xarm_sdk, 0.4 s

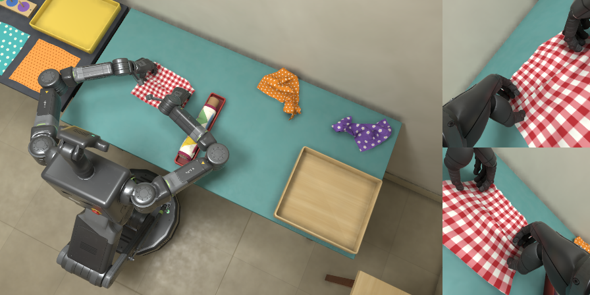R 550 -90 15, -1 0 -100, 99 12 -1, 36, tips 15 21 124, 21 72 125, 4 73 125, -13 73 122, -28 75 109. L 611 100 15, -2 0 -100, -93 36 2, 36, tips 15 -21 124, 21 -72 125, 4 -73 125, -12 -73 122, -28 -75 110. Base. Camera -3 -558 1626, 26 11 -96, 42 -91 1
right.set_servo_cartesian([549.5, -89.9, 15.0, -179.4, 0.1, 96.9])
right.set_gripper_position(321)
right.move_thumb(14.9, 21.1, 124.1)
right.move_index(20.9, 72.1, 125.1)
right.move_middle(4.0, 72.7, 125.2)
right.move_ring(-12.9, 72.9, 121.9)
right.move_little(-27.8, 75.5, 109.0)
left.set_servo_cartesian([610.6, 100.3, 15.3, 179.1, -0.2, -111.3])
left.set_gripper_position(320)
left.move_thumb(15.0, -21.3, 124.0)
left.move_index(20.8, -72.3, 125.3)
left.move_middle(4.3, -72.5, 125.2)
left.move_ring(-12.5, -73.2, 121.6)
left.move_little(-27.6, -75.4, 109.5)
base.move(0.0, 0.0, 0.0)

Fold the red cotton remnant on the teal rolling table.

right.set_servo_cartesian([546.3, -90.3, 12.8, -179.3, 0.1, 96.9])
right.set_gripper_position(406)
right.move_thumb(14.8, 15.8, 124.1)
right.move_index(20.9, 78.4, 125.0)
right.move_middle(4.0, 77.7, 125.0)
right.move_ring(-12.9, 77.7, 122.0)
right.move_little(-27.8, 79.4, 109.0)
left.set_servo_cartesian([608.3, 101.3, 13.0, 179.1, -0.2, -111.3])
left.set_gripper_position(398)
left.move_thumb(14.9, -16.8, 124.0)
left.move_index(20.7, -78.2, 125.1)
left.move_middle(4.3, -77.4, 125.0)
left.move_ring(-12.5, -76.2, 121.6)
left.move_little(-27.7, -79.4, 109.5)
